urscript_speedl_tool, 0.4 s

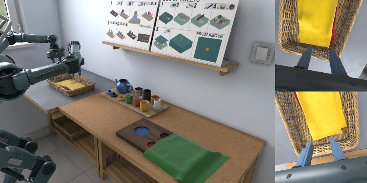R -428 498 1436, -9 99 9, 70 0 71, 40. L -603 485 1578, 7 100 -7, -68 0 -73, 40. Base. Camera 631, 0 40 92, 100 -1 0

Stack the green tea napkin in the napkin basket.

speedl(in_tool([0.014, -0.061, -0.062, 0.00, -0.09, 0.00]), a=5) # right
rq_move(153) # right
speedl(in_tool([0.004, 0.030, -0.039, 0.01, 0.00, 0.00]), a=5) # left
rq_move(153) # left
set_base([0.000, 0.000, 0.000])
